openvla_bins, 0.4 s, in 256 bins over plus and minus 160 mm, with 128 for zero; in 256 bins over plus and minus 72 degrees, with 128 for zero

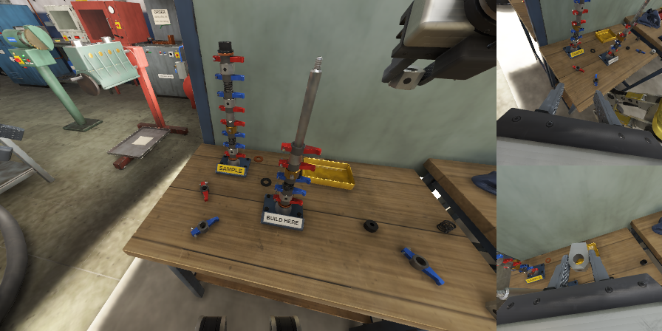R 240 -137 248, 24 -3 97, 95 21 -23, 35. L -372 -36 253, 63 19 75, 57 55 -61, 56. Base. Head 0 42. Camera 445, 0 -75 -66

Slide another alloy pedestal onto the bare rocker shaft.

57 105 104 126 107 109 59 128 128 128 128 128 128 130 128 128 128 128 128
